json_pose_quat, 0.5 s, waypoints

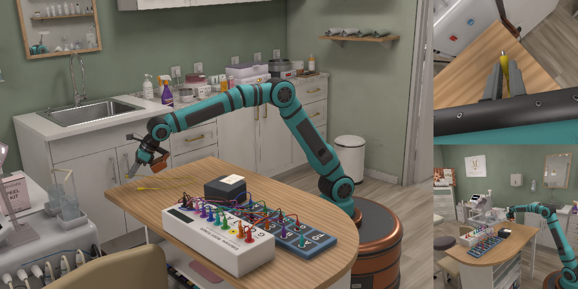R 944 -437 60, 48 -34 -81, -58 -82 0, 12. Base. Camera 1858 1048 740, -65 -69 -32, -71 70 -6
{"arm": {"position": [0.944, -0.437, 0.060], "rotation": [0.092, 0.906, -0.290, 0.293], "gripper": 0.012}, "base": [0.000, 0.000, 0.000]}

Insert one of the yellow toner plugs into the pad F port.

{"arm": {"position": [0.941, -0.437, 0.085], "rotation": [0.093, 0.905, -0.296, 0.290], "gripper": 0.000}}
